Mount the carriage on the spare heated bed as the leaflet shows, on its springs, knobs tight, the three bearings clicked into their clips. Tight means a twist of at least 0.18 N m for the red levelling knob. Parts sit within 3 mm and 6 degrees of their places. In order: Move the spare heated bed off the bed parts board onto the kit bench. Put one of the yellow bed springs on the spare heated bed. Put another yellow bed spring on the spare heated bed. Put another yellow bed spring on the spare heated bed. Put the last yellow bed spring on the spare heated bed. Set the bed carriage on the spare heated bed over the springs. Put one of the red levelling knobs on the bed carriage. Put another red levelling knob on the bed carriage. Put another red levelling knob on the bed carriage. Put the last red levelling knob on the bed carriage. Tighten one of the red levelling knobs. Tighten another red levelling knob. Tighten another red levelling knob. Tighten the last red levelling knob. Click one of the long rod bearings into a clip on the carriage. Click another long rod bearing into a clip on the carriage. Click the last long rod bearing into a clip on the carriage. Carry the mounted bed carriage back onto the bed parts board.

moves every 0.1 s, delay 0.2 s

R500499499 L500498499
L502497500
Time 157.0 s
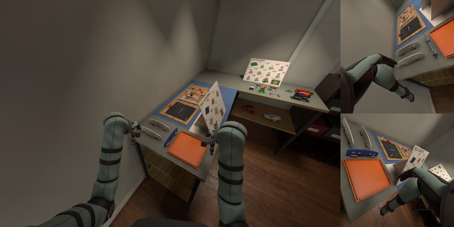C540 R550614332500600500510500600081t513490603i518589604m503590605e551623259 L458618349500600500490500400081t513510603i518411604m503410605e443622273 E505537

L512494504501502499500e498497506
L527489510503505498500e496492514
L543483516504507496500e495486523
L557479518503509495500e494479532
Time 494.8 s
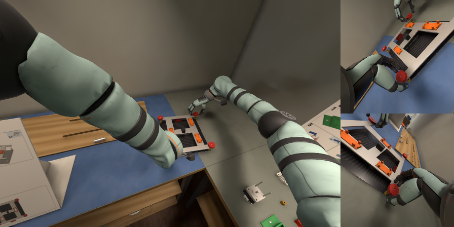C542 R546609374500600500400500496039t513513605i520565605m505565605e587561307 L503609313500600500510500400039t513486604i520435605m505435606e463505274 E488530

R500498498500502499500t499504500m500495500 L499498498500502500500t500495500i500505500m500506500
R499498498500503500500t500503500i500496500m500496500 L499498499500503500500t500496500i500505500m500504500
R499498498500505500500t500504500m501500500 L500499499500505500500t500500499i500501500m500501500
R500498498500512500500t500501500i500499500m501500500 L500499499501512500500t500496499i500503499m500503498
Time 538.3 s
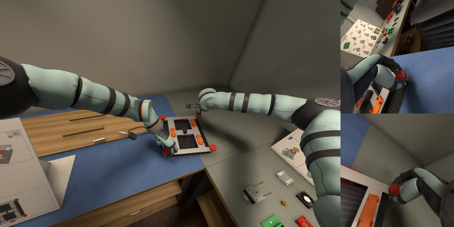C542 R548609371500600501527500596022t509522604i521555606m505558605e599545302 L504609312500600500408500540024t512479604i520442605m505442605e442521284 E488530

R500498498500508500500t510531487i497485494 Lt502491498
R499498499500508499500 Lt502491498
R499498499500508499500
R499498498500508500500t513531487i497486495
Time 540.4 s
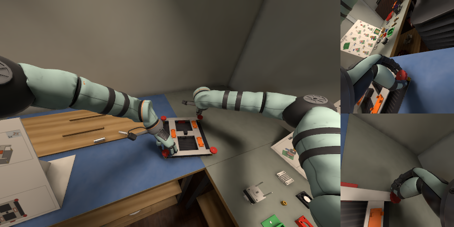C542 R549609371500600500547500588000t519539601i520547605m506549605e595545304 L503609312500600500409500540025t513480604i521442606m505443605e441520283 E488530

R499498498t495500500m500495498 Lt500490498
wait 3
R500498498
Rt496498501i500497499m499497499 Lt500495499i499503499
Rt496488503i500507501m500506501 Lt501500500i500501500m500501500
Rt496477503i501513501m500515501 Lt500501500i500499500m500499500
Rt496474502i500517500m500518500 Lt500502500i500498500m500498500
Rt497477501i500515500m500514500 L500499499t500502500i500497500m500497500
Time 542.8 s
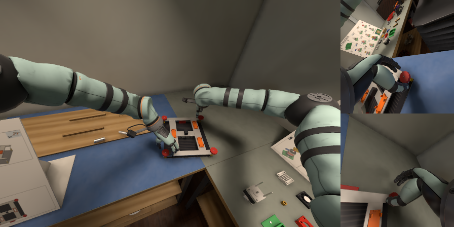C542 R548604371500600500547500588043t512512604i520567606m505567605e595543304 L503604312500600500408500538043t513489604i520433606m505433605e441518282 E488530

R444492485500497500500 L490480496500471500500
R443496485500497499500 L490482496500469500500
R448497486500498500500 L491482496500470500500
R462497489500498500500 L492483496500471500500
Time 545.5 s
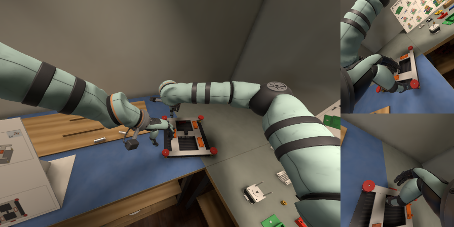C542 R513598362500600500541500591043t512512604i520567606m505567605e571540311 L502586311517598495416512447043t513489604i520433606m505433605e428499269 E488530

L485486525495483477500
L472486530495480477500
L455487536495476478500
L436483540497472478500
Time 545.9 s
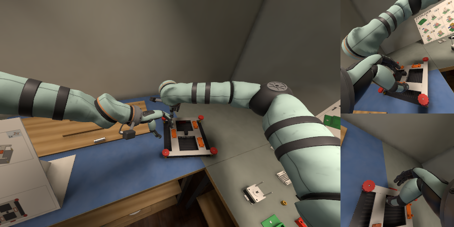C542 R513598362500600500541500591043t512512604i520567606m505567605e571540311 L501581320548588494435531430043t513489604i520433606m505433605e410515271 E488530

L413476540500469479500
L390472534503467481500
L372472522504466486500e458532439
L362475505504465492500e466518431
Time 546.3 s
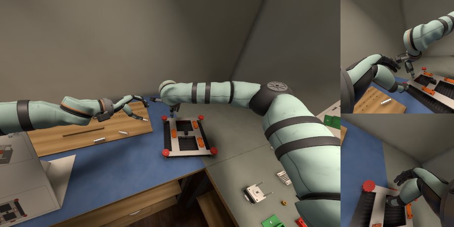C542 R513598362500600500541500591043t512512604i520567606m505567605e572540311 L474572337572568515480541411043t513489604i520433606m505433605e388535259 E488530

L500498499500500500500
hold
L500497500
hold
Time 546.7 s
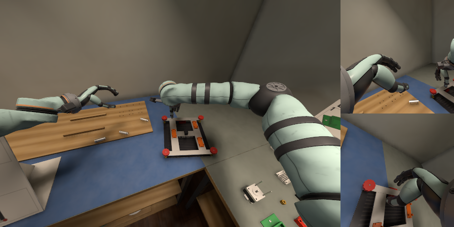C542 R513598362501600500541500591043t512512604i520567606m505567605e572541312 L449567344572560534506544410043t513489604i520433606m505433605e379540248 E488530

hold
L502490498501499501500
L503482499502497503500
R501498499 L503474499503496505500
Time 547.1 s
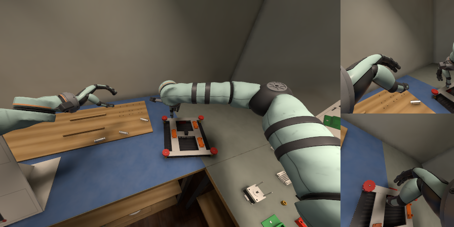C542 R513598362501600500541500591043t512512604i520567606m505567605e572540311 L449566344572560534506544410043t513488604i520433606m505433605e379540247 E488530

L504468499503495505500
L504466498503494506500
L504466498503493506500
L502465498504493506500
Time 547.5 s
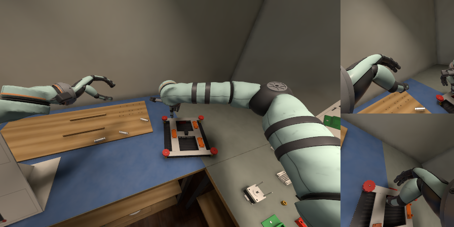C542 R513598362501600500541500591043t512512604i520567606m505567605e572540311 L450556344566563541509547412043t513488604i520433606m505433605e380534246 E488530

L498464497504493507500
L490465494504491509500
L483466490505489510500
L473471486505488510500
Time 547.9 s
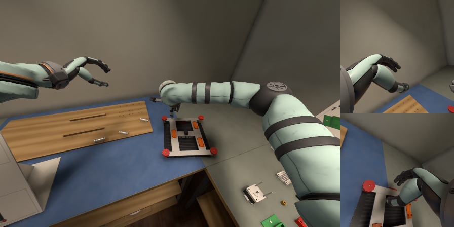C542 R513598362501600500541500591043t512512604i520567606m505567605e572540311 L449542344555566551513553416043t513489604i520433606m505433605e382525244 E488530

L465476484505487511500
L460479484505487511500e495493475
L459480483504487511500
L460481483504486511500
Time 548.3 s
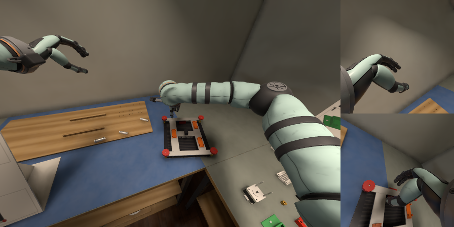C542 R513598362501600500541500591043t512512604i520567606m505567605e572540311 L437529339534569564519562423043t513489604i520433606m505433605e380520235 E488530

L460482484504486511500
L460481484504486510500
L460481484504485510500
L460481484504485510500
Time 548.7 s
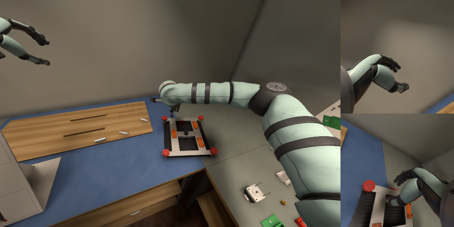C542 R513598362501600500541500591043t512512604i520567606m505567605e572540312 L418522333509568573523570432043t513489604i520433606m505433605e377520224 E488530

L460481484503485510500
L461481484503485510500
L464482485503485509500
L472487489502488507500
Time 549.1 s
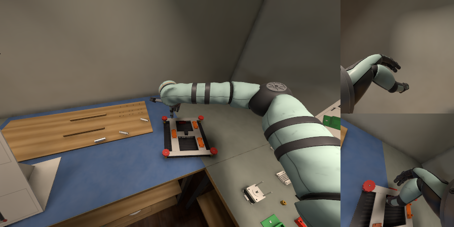C542 R513598362501600500541500591043t512512604i520567606m505567605e572540312 L398514326482563575526577442043t513489604i520433606m505433605e376521216 E488530

L483491493502493505500
L492494496
L499497498500499501500
hold
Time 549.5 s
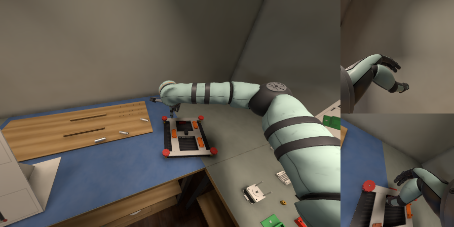C542 R513598362501600500541500591043t512512604i520567606m505567605e572540312 L385508322464558573527582449043t513489604i520433606m505433605e376522212 E488530

L502498499
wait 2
L502498499
L503497500
hold
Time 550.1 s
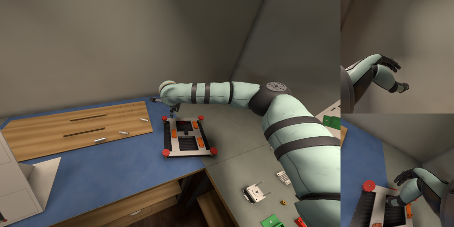C542 R513598362501600500541500591043t512512604i520567606m505567605e572540312 L384508321462557573526582449043t513489604i520433606m505433605e376522212 E488530

L502498499
hold
hold
B500500505
B501501519
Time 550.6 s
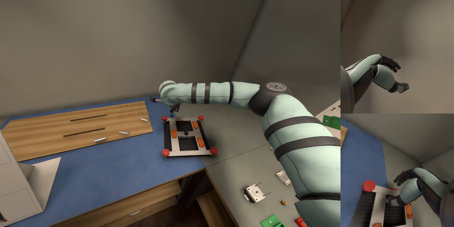C542 R513598362501600500541500591043t512512604i520567606m505567605e572540312 L384508321462557573526582449043t513489604i520433606m505433605e376522212 E488530

B502501536
B502502549
B502502554
B502502550
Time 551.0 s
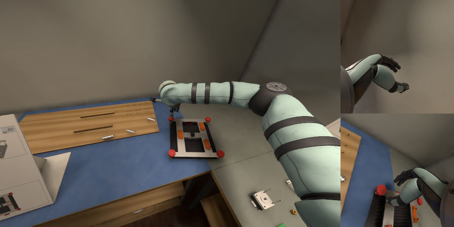C542 R513598362500600500541500591043t512512604i520567606m505567605e573540310 L384508321462557573526582449043t513489604i520433606m505433605e376522215 E488530

B501502538
B501501519
hold
hold
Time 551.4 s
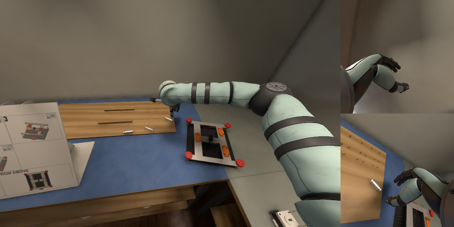C542 R513598362501600500541500591043t512512604i520567606m505567605e573540311 L384508321463557573527582449043t513489604i520433606m505433605e377522213 E488530

hold
hold
hold
hold
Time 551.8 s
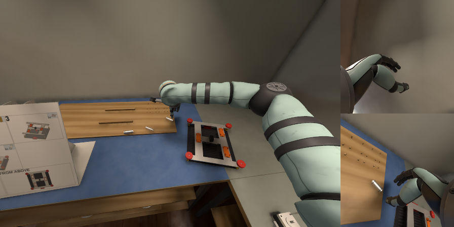C542 R513598362501600500541500591043t512512604i520567606m505567605e571540311 L384508321462557573526582449043t513489604i520433606m505433605e375522212 E488530

hold
hold
R499503501500501500500t500505500i500495500m500495500
R496508504500503500500
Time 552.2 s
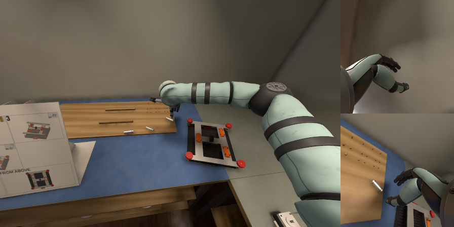C542 R513598362501600500541500591043t512512604i520567606m505567605e572540312 L384508321462557573526582449043t513489604i520433606m505433605e376522212 E488530

R493515507500505500500t500505500i500494500m500495500
R491520510500506500500t500504500i500494500m500495500
R492518508501505500500t500504500m500495500
R495511505501503501500t500504500
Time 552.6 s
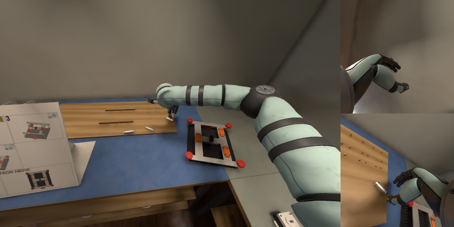C542 R511604365501600499546500589033t513516604i520561606m505562605e567543312 L384508321462557573526582449043t513489604i520433606m505433605e376522212 E488530

R499505502i500497499
Rt501509498i499495498m500495498
Rt500501500i500499500m500499500
R501498499i500502500m500501500
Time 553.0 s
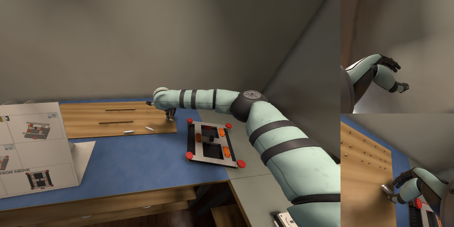C542 R508609367500600500550500587024t513520604i520557605m505558605e562548313 L384508321462557573526582449043t513489604i520433606m505433605e376522212 E488530

Ri500503501
hold
hold
R502498500
hold
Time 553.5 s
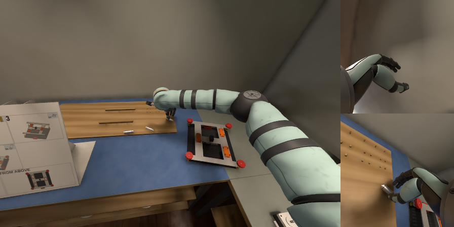C542 R508609367500600500550500587024t513521604i520558605m505558605e562548313 L384508321462557573526582449043t513489604i520433606m505433605e376522212 E488530

hold
hold
R500504500
R500510501
R500513500
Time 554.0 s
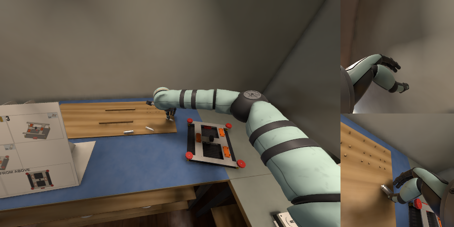C542 R509609368500600500550500587024t513521604i520558605m505558605e562548313 L384508321462557573526582449043t513489604i520433606m505433605e376522212 E488530

R501512499
R501507499
R501501499
hold
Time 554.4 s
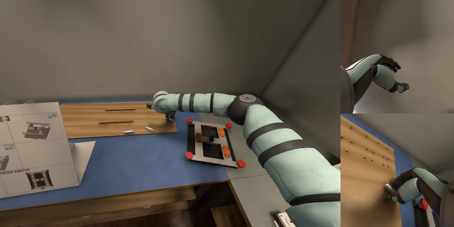C542 R508614368500600500550500587024t513521604i520558605m505558605e561551313 L384508321462557573526582449043t513489604i520433606m505433605e376522212 E488530

hold
Rt500506500i500495500m500495500
hold
Ri500495500
Rm500498500
